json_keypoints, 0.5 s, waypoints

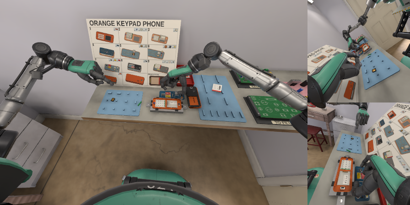R 483 -43 45, -33 12 -94, 33 94 0, 32, tips 15 14 108, 16 80 109, 6 44 74, -10 40 66, -21 39 60. L 483 279 73, 2 -41 -91, 1 91 -41, 0, tips 33 -78 95, 29 -110 122, 6 -40 64, -9 -38 59, -22 -38 55. Base. Head 5 46. Camera 134 7 431, 59 6 -80, 8 -100 -1
{"right": {"points": [522.9, -57.1, 157.0, 474.4, -67.9, 44.7, 491.6, -18.5, 44.6], "thumb": [15.3, 14.3, 108.1], "index": [15.6, 79.5, 108.9], "middle": [6.2, 43.7, 74.1], "ring": [-9.8, 40.3, 66.1], "little": [-21.4, 39.0, 59.7]}, "left": {"points": [480.6, 327.7, 182.1, 482.6, 288.1, 68.4, 482.4, 269.8, 76.6], "thumb": [32.9, -77.8, 94.6], "index": [28.8, -109.7, 121.8], "middle": [5.7, -40.1, 64.0], "ring": [-9.4, -38.0, 59.0], "little": [-22.0, -37.6, 54.7]}, "base": [0.0, 0.0, 0.000], "head": [0.084, 0.804]}

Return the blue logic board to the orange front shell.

{"right": {"points": [530.7, -38.5, 116.0, 500.2, -67.7, 0.7, 494.5, -15.8, 0.8], "thumb": [15.4, 14.2, 108.0], "middle": [6.2, 43.8, 74.1], "ring": [-10.2, 40.4, 66.7], "little": [-21.0, 38.9, 60.3]}, "left": {"points": [480.6, 327.9, 182.0, 482.7, 288.2, 68.4, 482.4, 269.9, 76.5], "thumb": [33.1, -78.1, 94.6], "index": [28.8, -109.8, 121.7], "middle": [5.7, -39.8, 63.9], "little": [-21.9, -37.7, 54.6]}, "base": [0.1, 0.1, 0.000]}
